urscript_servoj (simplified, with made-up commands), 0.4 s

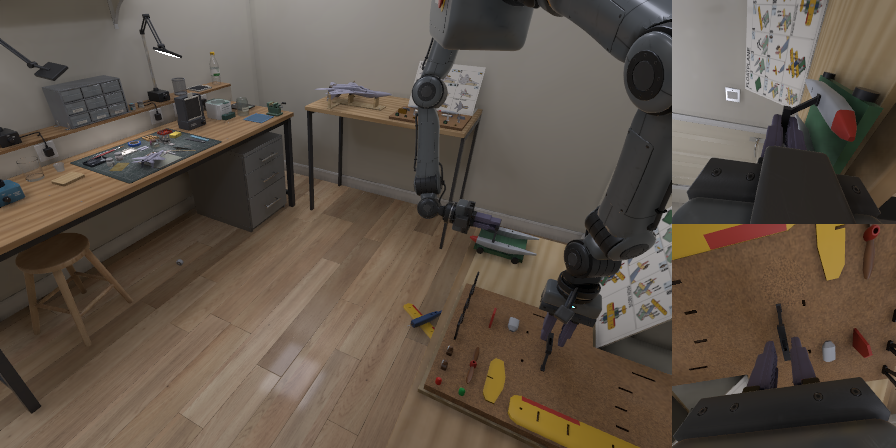R joints 40 74 -115 96 -17 -17 38, 172 -473 908, 0 0 -100, -90 44 0, 22. L joints -21 -9 -26 33 -9 72 -115, 168 -40 906, 91 -41 1, 1 -1 -100, 9. Torso joints 717. Base. Camera -253 -1047 1534, -6 84 -55, 100 8 1
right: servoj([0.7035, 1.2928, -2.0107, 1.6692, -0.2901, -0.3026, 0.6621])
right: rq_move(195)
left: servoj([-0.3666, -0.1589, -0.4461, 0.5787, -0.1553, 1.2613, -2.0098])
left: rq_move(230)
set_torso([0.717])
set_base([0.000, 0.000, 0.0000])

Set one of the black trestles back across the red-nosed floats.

right: servoj([0.7036, 1.2933, -2.0108, 1.6706, -0.2903, -0.3032, 0.6622])
left: servoj([-0.3577, -0.1626, -0.4462, 0.5574, -0.1528, 1.2708, -2.0064])
left: rq_move(255)
